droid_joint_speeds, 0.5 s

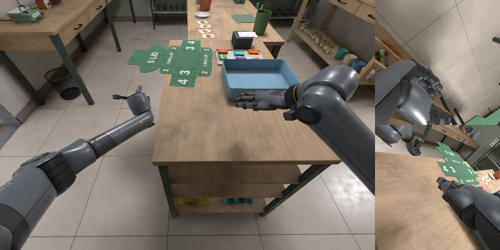R joints 11 56 -7 134 57 -80 16, 503 -224 909, 1 1 -100, 87 50 1, 28, tips 58 103 74, 33 143 97, 6 153 101, -22 144 97. L joints 46 31 -56 62 5 -45 -113, 805 228 781, 99 11 0, 1 -9 100, 42, tips 17 -17 124, 26 -75 125, 6 -75 125, -15 -75 121. Torso joints 563. Base. Head 0 49. Camera 130 -1 1315, 66 0 -75, 0 -100 0

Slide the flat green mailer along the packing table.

[0.03, -0.01, -0.03, -0.04, 0.00, 0.01, -0.01, 0.71, 0.000, 0.000, 0.000, 0.000, 0.000, 0.000, 0.000, 0.000, 0.000, 0.000, 0.000, 0.000, 0.03, -0.04, -0.02, -0.09, 0.00, 0.04, 0.00, 0.61, 0.001, -0.002, 0.000, -0.001, -0.002, 0.000, 0.000, 0.002, 0.000, 0.001, 0.002, 0.000, 0.000, 0.020, 0.000, -0.001, 0.00, 0.00]
